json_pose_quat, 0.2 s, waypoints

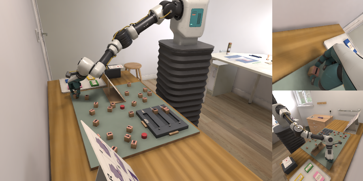R 131 -792 43, 0 0 -100, -75 -66 0, 12, tips 15 28 124, 15 66 125, 7 43 74, -10 41 66, -22 39 60. Base. Camera 1138 -700 534, -86 25 -44, 27 96 2
{"arm": {"position": [0.131, -0.792, 0.043], "rotation": [0.001, -0.911, 0.413, -0.001], "gripper": 0.012, "thumb": [0.015, 0.028, 0.124], "index": [0.015, 0.066, 0.125], "middle": [0.007, 0.043, 0.074], "ring": [-0.010, 0.041, 0.066], "little": [-0.022, 0.039, 0.060]}, "base": [0.000, 0.000, 0.000]}

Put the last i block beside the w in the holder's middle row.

{"arm": {"position": [0.130, -0.792, 0.041], "rotation": [-0.001, -0.911, 0.413, -0.002], "gripper": 0.007, "thumb": [0.015, 0.031, 0.124], "index": [0.015, 0.061, 0.125], "middle": [0.007, 0.044, 0.074], "little": [-0.021, 0.039, 0.060]}}
